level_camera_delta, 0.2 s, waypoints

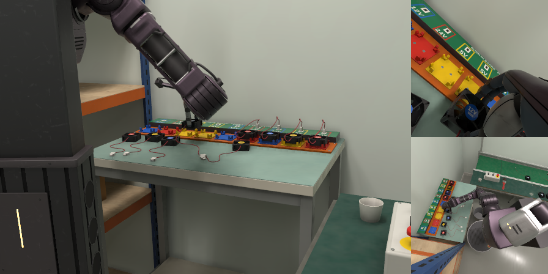R -45 303 1369, 1 100 0, 45 0 90, 45, tips 13 9 105, 20 66 106, 6 66 105, -9 36 47, -19 35 43. Base. Camera 379, -1 25 97, 100 3 0

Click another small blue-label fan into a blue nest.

R524501519500499501485t501521497i499490499m500489497r500500500l500500500 B500500500
